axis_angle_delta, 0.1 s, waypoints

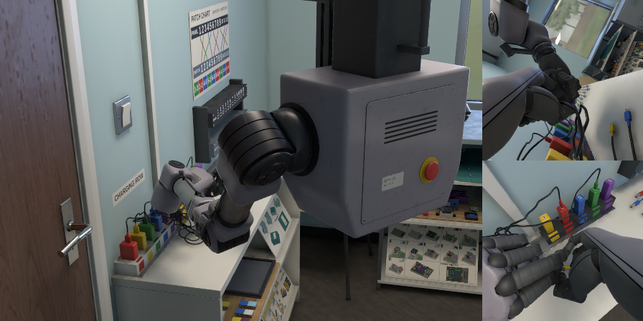R 690 -56 95, -27 59 -76, 91 -10 -41, 10, tips 15 29 108, 22 64 109, 5 44 74, -11 40 66, -27 38 59. L 698 -37 110, 61 -44 -66, -6 80 -60, 4, tips 29 -40 124, 21 -52 120, 5 -66 125, -11 -32 67, -26 -32 61. Base. Camera -713 730 785, 79 -50 -34, -54 -84 -3

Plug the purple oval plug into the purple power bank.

right position: -0.1 0.4 -0.3; rotation: 0.51 -0.81 -0.28 1.0; gripper: 1.0; thumb: 0.0 -0.1 0.0; index: -0.1 0.0 0.0; middle: 0.0 0.0 0.0; ring: 0.0 0.0 -0.1; little: 0.0 0.0 0.0
left position: 0.0 0.1 0.0; gripper: 0.0; thumb: -0.4 -3.0 -1.5; index: -0.1 1.7 -0.9; middle: 0.0 0.0 0.1; ring: 0.0 0.0 0.0; little: 0.0 -0.1 0.0
base: 0.0 0.0 0.0
